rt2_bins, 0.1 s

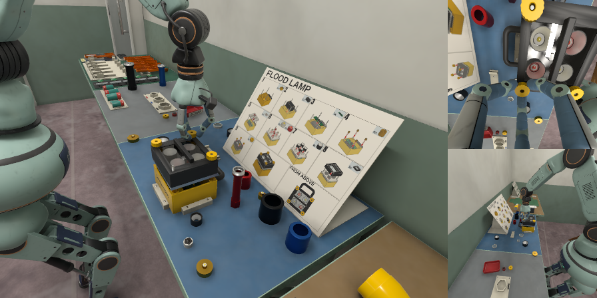R 366 -288 139, 0 1 -100, -91 42 0, 21, tips 0 -18 146, 15 9 146, -17 9 146. Base. Camera 124 -820 459, 46 71 -53, 85 -52 5

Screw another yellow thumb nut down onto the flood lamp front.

0 128 128 128 128 128 171 209 128 127 128 129 128 128 128 128 128 128 128 128
